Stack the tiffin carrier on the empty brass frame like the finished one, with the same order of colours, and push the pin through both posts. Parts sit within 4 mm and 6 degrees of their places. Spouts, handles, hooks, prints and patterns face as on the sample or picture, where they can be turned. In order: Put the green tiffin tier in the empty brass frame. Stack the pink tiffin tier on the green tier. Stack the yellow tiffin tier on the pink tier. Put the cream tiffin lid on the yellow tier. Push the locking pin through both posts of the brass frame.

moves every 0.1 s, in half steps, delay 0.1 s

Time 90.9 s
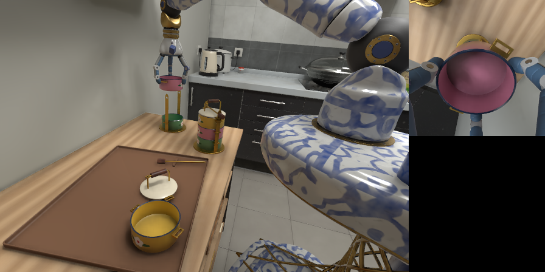C525 R471542465501600499405501532089t500446647i546526647m456524647e526464407

R505506525502504501500
R502500507
Ri457477486m542481485
hold
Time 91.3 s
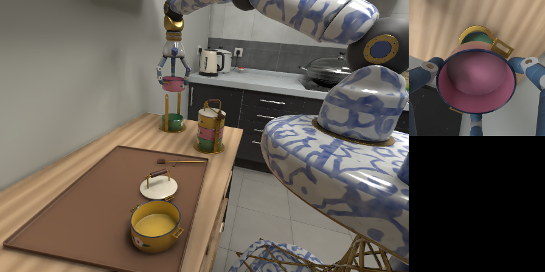C525 R472543470500600499406501534089t500446647i546526647m456524647e526470411

R500500500
R499502502499498502500
R500506506501496503500
R500520506501496503500
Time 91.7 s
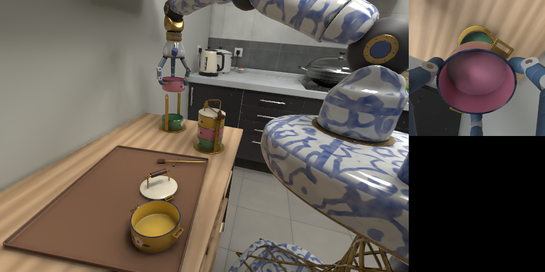C525 R472544470500600499406500534089t500446647i546526647m456524647e526470411

R499532502
R500538500
R500536500
R500530500
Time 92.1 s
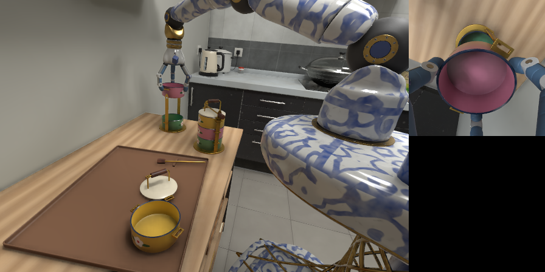C525 R472551471499600500405499532089t500446647i546526647m456524647e526472412

R500526500
R501532498
R500542500
R500556500
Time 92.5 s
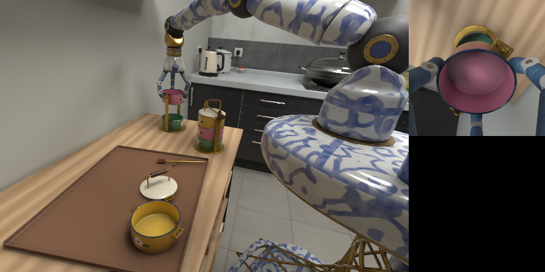C525 R472558471499600500405499532089t500446647i546526647m456524647e525475413

R500566500
R501560498m542482485
R500546500
R500530500500500500500
